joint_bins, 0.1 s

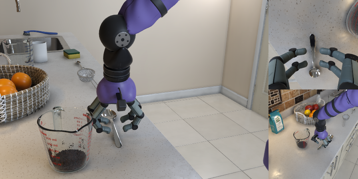R joints 37 33 21 101 -31 49 8, 513 -233 29, -2 -20 -98, 99 -11 0, 29, tips 18 -23 131, 18 23 131, -18 23 131, -18 -23 131. Torso joints 536. Camera 685 404 374, -31 -89 -34, -94 33 0

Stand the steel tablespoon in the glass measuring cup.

127 130 127 129 127 125 130 60 128 128 128 128 128 128 128 128 128 128 128 128 128
